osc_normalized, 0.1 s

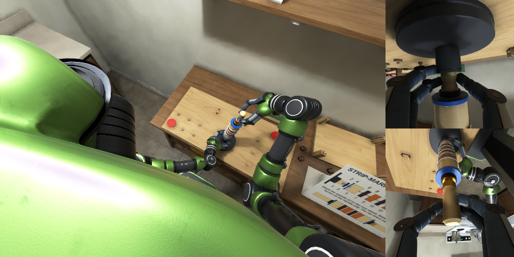R 466 -7 367, -22 49 -84, -91 -41 0, 21, tips 0 -18 145, 12 20 146, -12 18 146. L 461 3 83, 80 -37 -47, 50 85 17, 25, tips 0 18 144, 12 -29 146, -12 -18 146. Base. Camera 86 30 931, 35 20 -92, 50 -87 0

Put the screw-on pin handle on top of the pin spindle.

[-0.007, 0.000, 0.003, 0.002, -0.005, -0.335, 0.91, 0.000, 0.000, 0.000, 0.000, 0.000, 0.000, 0.000, 0.000, 0.000, 0.000, 0.000, 0.000, 0.000, 0.000, 0.000, 0.84, 0.000, 0.000, 0.000, 0.000, 0.000, 0.000, 0.000, 0.000, 0.000, 0.000, 0.000, 0.000]
